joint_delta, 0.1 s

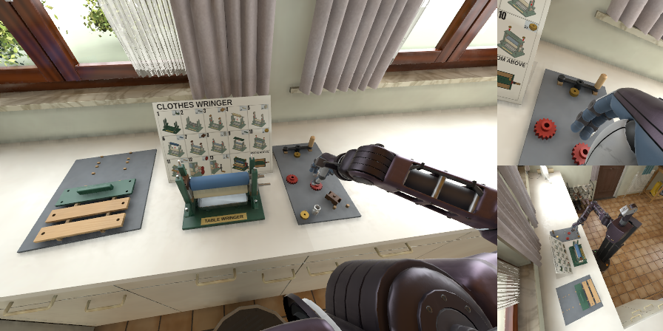R joints 107 113 -111 140 48 -67 83, 340 -381 150, 21 20 -96, 74 -67 2, 36, tips 12 15 104, 20 63 106, 6 63 105, -8 34 56, -18 33 50. Torso joints 773. Base. Head -28 46. Camera 120 -41 561, 61 -32 -72, -47 -88 0

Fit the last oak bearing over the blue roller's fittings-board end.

R490532442482392458652499t500500500i500500500m499500500l500500500 B500500500
